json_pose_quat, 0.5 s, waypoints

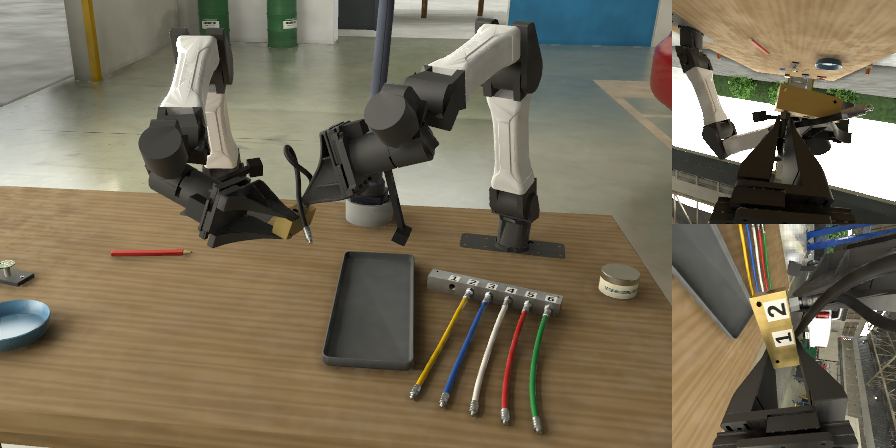R 473 -22 1029, 17 93 -31, -4 32 94, 30. L 423 0 1053, -7 -94 -34, 99 -10 5, 11. Camera 1331 275 1420, -89 -23 -40, -26 97 1
{"right": {"position": [0.473, -0.022, 1.029], "rotation": [0.083, 0.033, 0.810, 0.580], "gripper": 0.030}, "left": {"position": [0.423, 0.000, 1.053], "rotation": [0.402, 0.617, 0.537, -0.411], "gripper": 0.011}}

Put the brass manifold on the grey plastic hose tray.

{"right": {"rotation": [0.084, 0.033, 0.810, 0.580], "gripper": 0.019}, "left": {"position": [0.419, 0.001, 1.051], "rotation": [0.452, 0.422, 0.704, -0.349], "gripper": 0.025}}
